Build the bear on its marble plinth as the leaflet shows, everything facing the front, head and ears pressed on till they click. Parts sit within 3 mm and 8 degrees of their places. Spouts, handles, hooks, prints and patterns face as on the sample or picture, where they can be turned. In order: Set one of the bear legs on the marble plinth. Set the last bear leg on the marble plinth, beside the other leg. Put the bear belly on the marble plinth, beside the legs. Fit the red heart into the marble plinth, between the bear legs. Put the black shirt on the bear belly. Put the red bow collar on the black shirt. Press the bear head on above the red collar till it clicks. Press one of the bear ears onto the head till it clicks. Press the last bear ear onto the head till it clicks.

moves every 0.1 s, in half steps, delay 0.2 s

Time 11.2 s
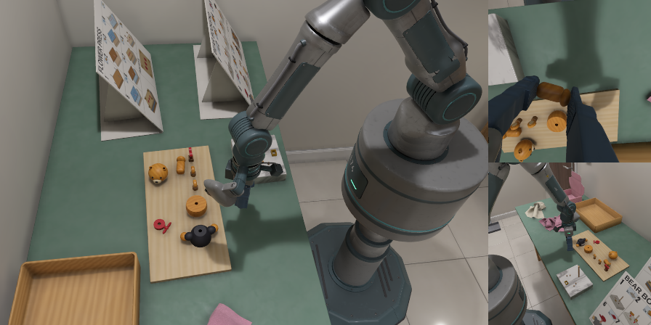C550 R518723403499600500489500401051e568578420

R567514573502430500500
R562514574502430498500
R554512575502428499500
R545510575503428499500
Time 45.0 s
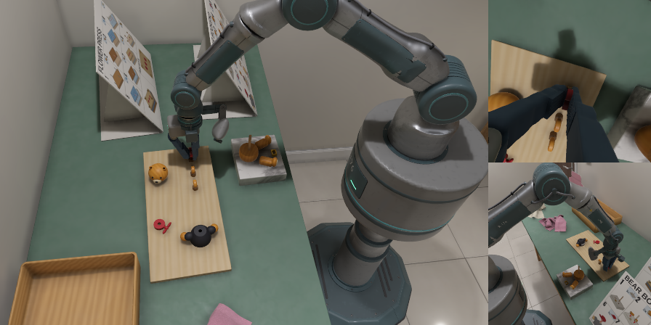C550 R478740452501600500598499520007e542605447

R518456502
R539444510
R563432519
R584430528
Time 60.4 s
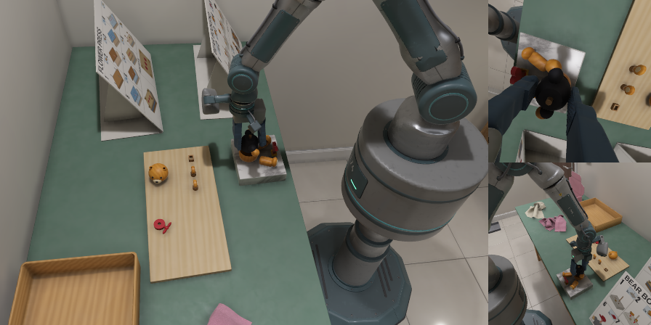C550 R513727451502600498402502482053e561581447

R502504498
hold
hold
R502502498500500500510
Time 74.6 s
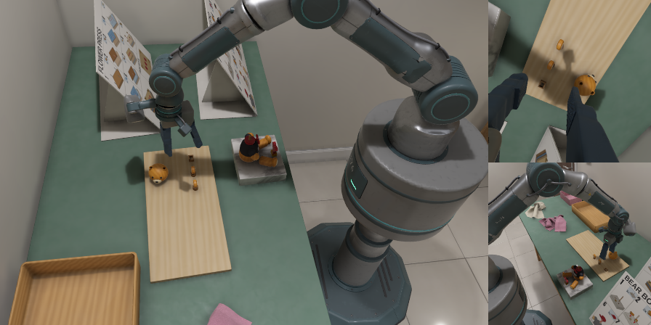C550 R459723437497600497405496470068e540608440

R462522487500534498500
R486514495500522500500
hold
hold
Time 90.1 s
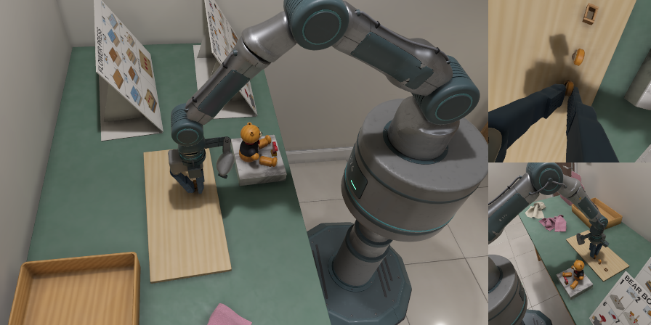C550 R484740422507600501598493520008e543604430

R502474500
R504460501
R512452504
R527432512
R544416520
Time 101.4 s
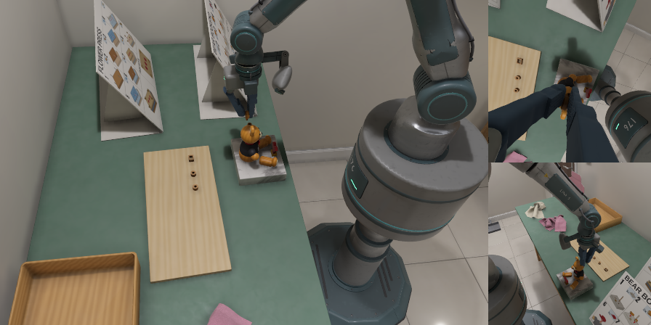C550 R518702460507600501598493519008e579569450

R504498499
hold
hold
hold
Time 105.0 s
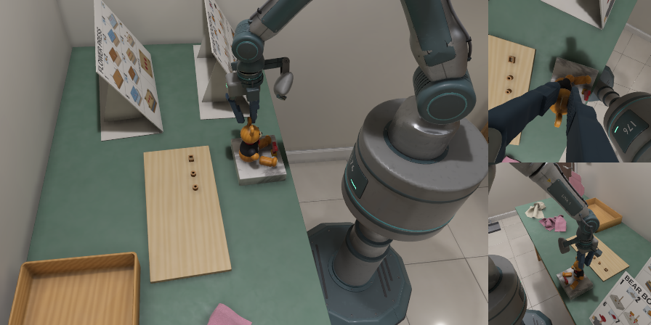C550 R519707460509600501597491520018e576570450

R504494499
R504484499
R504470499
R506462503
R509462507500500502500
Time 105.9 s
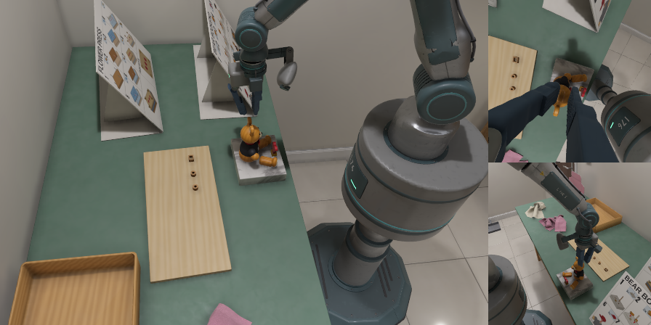C550 R521698463507600501598493521018e585565451

R545480558499500506540
R533492543501502504540
R520498522502500502540
R509498508502500500540
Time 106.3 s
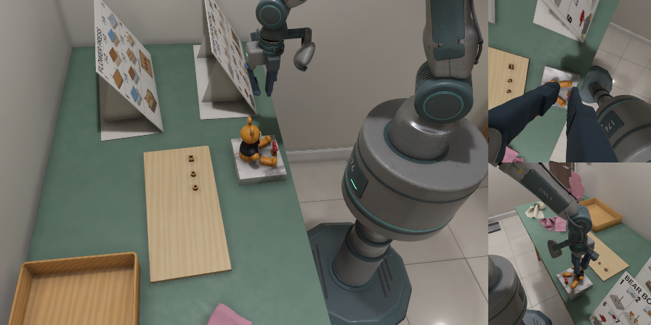C550 R531692476502600500598498521021e595561454

hold
hold
R502498498500500500500
R502498498
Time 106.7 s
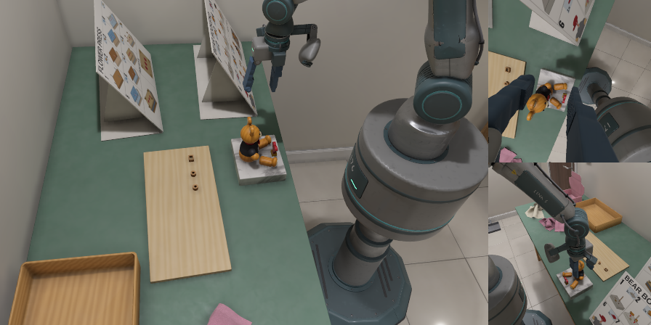C550 R532692477502600500598498520064e595561454

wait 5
R503498496
hold
hold
hold
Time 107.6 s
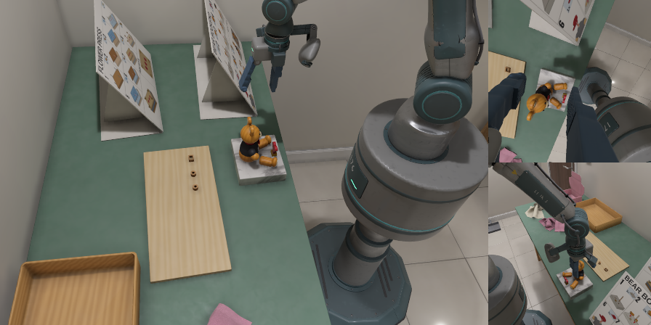C550 R532693477502600500598498520070e595561454

hold
hold
hold
hold
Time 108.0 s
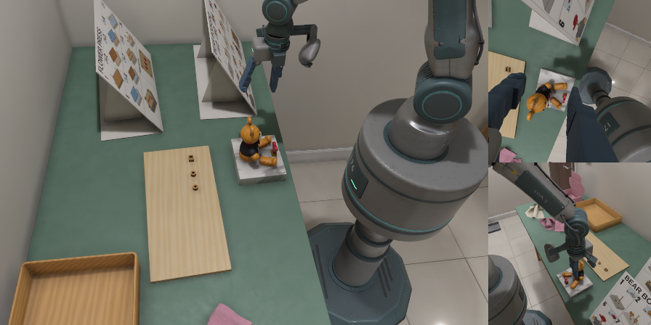C550 R532693477502600500598498520070e595561454

hold
hold
hold
hold
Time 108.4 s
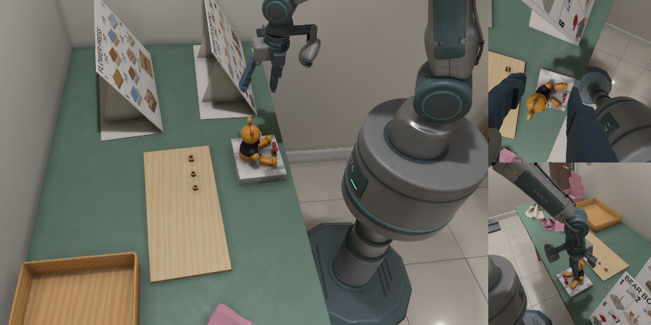C550 R532693477502600500598498520070e595561454

done
